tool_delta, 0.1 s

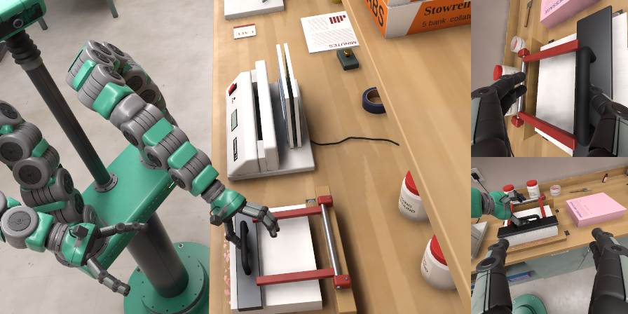R -363 798 476, 87 48 -10, -15 7 -99, 126, tips 0 -75 146, 12 74 147, -12 74 147. L -88 901 559, 61 63 -48, -73 68 -3, 87, tips 0 59 144, 12 -45 146, -12 -45 146. Camera 1965, -12 73 68, 99 16 0

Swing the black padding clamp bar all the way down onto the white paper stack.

R500500500 L500503503498501501488t500485501i500498500m500498500
